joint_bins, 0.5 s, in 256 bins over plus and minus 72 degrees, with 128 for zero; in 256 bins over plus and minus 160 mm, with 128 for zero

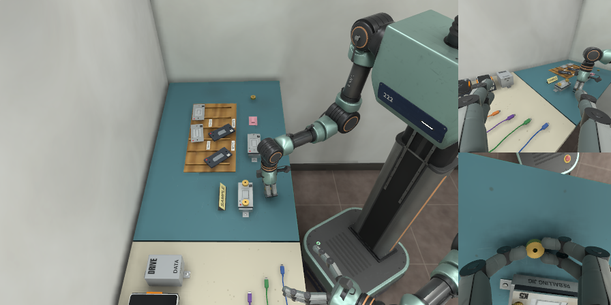R joints 1 -2 93 -1 -94 -74, 425 -227 5, 0 1 -100, 28 96 1, 18, tips 0 -19 129, 12 17 130, -12 15 129. L joints 13 20 79 97 -72 7, 573 163 225, 37 -91 -18, -93 -38 0, 126, tips 0 75 145, 12 -74 147, -12 -74 147. Torso joints 818. Base. Camera 878 389 1095, -29 -60 -75, -88 47 -4

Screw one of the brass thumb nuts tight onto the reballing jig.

123 131 147 130 121 112 7 128 128 128 128 128 128 128 128 128 128 128 128 128 128 128 255 128 128 128 128 128 128 128 128 128 128 128 128 128
